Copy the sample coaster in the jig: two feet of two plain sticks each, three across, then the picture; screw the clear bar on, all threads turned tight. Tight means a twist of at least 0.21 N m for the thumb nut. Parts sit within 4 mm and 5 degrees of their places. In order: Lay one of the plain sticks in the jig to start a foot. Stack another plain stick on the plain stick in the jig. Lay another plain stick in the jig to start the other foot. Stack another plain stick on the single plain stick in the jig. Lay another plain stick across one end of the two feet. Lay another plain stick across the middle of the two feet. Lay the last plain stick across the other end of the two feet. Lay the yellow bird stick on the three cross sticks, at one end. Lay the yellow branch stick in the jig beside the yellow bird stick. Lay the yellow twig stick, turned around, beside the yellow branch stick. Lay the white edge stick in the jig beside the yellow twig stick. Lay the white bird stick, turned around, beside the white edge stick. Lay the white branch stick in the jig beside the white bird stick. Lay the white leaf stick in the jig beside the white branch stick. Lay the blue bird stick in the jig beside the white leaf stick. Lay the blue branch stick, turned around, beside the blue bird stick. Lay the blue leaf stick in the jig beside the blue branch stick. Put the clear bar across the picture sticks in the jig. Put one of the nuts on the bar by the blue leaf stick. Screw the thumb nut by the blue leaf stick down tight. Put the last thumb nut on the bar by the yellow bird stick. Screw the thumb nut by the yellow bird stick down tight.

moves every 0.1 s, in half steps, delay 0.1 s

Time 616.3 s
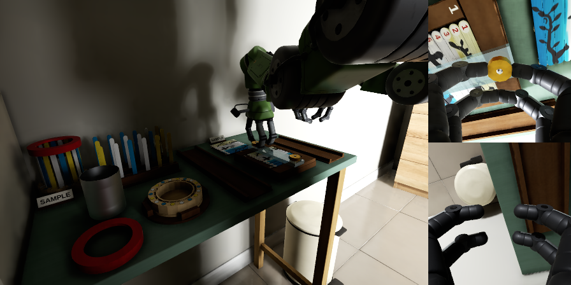C519 R585551442500600500405500469032t519476631i518524631m482523630r482477630e613513373 L534562416508600502476500597020t518517631i518482630m482495630r482505630e534506338

Lt501483490i500523487m500521484r500479483
Lt500492496i500512495m500509494r500491494
Lt499500500i500501500m500497500r500503500
Lt499501500i500499500m500496500r500504500
Lt500502500i500499500m500495500r500505500
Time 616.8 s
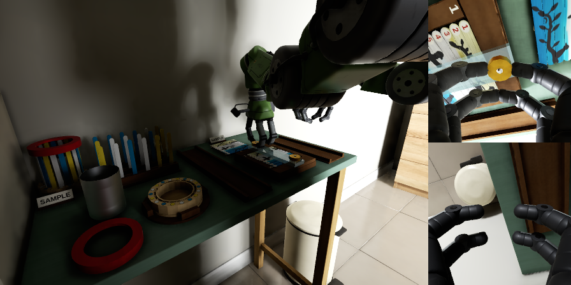C519 R585551441500600500405500469032t519476631i518524631m482523630r482477630e613513373 L534562416508600502476500597022t518519631i518481631m482493630r482506630e534506338

Lt500502499i500499499m500495500r500505500
Lt500503499i500497499m500495500r500505500
Lt500508499i500490499m500486500r500514500
Lt500506500m500486501r500514501
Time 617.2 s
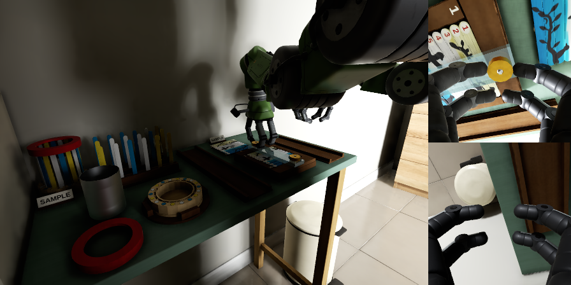C519 R585551441500600500405500469032t519476631i518524631m482523630r482477630e613513373 L534562416508600502476500597028t518522631i518478630m482488630r482512630e534506338

Lt500502500i500495500
Lt500498500i500501500m500495500
Lt500497500i500504501m500499500r500502500
Li500505501
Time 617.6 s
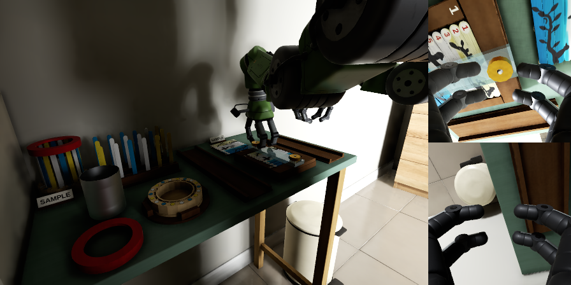C519 R585551441500600500405500469032t519476631i518524631m482523630r482477630e613513373 L534562416508600502477500597038t518526630i518472630m482475631r482524631e534506338

L499486497
L499470494r500499500
L487458484502498501500m500501500
L470456470502492501500
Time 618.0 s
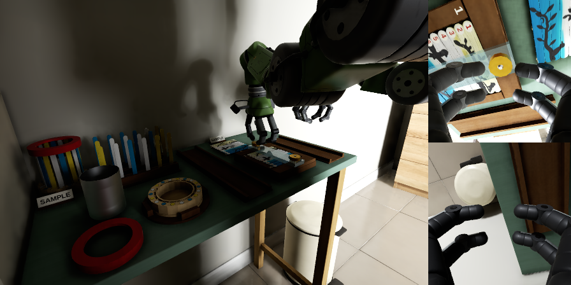C519 R585551442500600500405500469032t519476631i518524631m482523630r482477630e613513373 L534558416508600502476500597032t518524630i518476631m482476630r482524631e534505338

L448464452499486502500
L433478442498482503500
L426486435498480503500
L422488433498478503500
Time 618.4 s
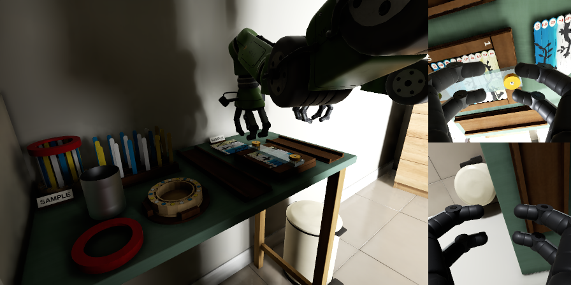C519 R585551441500600500405500469032t519476631i518524631m482523630r482477630e613513373 L523552406506600503466499594031t518524630i518476631m482476630r482524631e532504331

L424488431497478505500
L425490432497478505500
L425490432497478505500
L424490434497478505500
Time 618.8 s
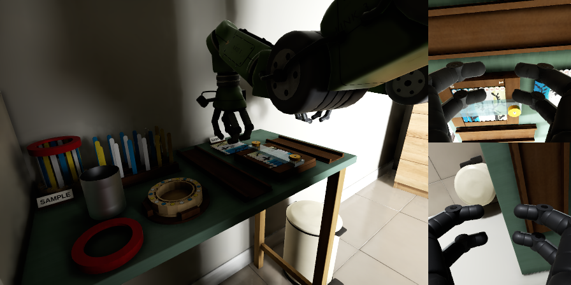C519 R585551441500600500405500469032t519476631i518524631m482523630r482477630e613513373 L507549393503600503452499588031t518524630i518476631m482476630r482524631e530504321

L431490438497480505500
L438490446495482504500
L453492458496486502500
L470494473499490502500
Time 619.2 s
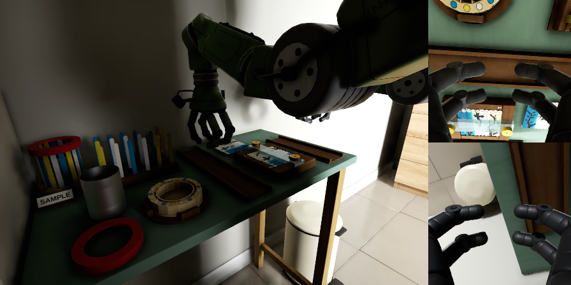C519 R585551441500600500405500469032t519476631i518524631m482523630r482477630e613513373 L494548382501600501441500581031t518524630i518476631m482476630r482524631e529503315

L484498484
hold
L499498497499500502500
hold
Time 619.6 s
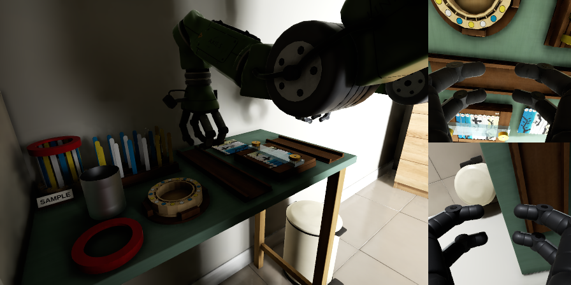C519 R585551441500600500405500469032t519476631i518524631m482523630r482477630e613513373 L490547378501600501438500578031t518524630i518477631m482476630r482524631e529503314

hold
L501500498
hold
hold
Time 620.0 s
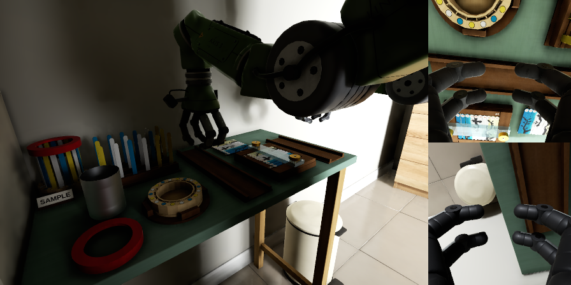C519 R585551441500600501405500469032t519476631i518524631m482523630r482477630e613513373 L490547378500600500438500578031t518524630i518477631m482476630r482524631e529503314

hold
hold
hold
hold
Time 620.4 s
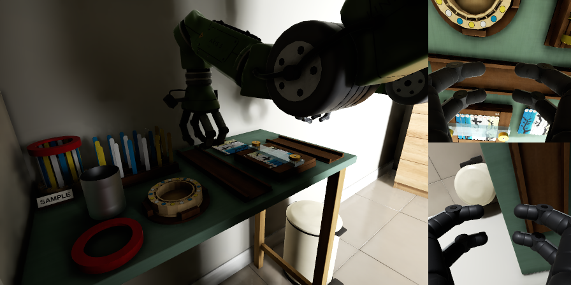C519 R585551441500600501405500469032t519476631i518524631m482523630r482477630e613513373 L490547378500600500438500578031t518524630i518477631m482476630r482524631e529503314

done
